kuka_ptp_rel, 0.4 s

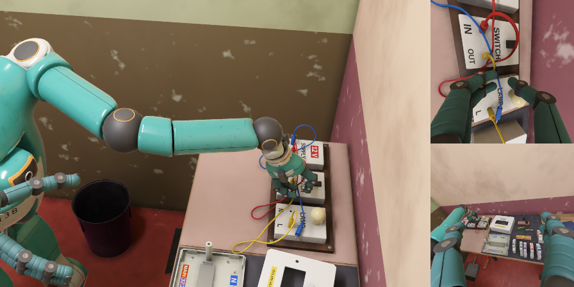R joints 71 73 1 124 79 -75 131, 499 -187 452, 78 53 -34, 50 -85 -18, 126, tips 0 -75 146, 12 74 147, -12 74 147. L joints 110 0 110 56 -94 -60 162, 711 344 86, 33 29 -90, 90 18 39, 18, tips 0 18 146, 12 -17 147, -12 -17 147. Torso joints 445. Base. Camera 867 -481 998, -31 66 -68, 91 42 0

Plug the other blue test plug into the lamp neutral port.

R: PTP_REL {A1 -0.10, A2 -0.07, A3 -0.09, A4 -0.01, A5 -0.09, A6 0.05, A7 -0.02}
L: PTP_REL {A1 -1.72, A2 0.61, A3 1.16, A4 -2.16, A5 -0.62, A6 1.97, A7 1.34}
L: GRIP(17.7)
L: SET_index({index_x 0.0, index_y -1.4, index_z -0.3})
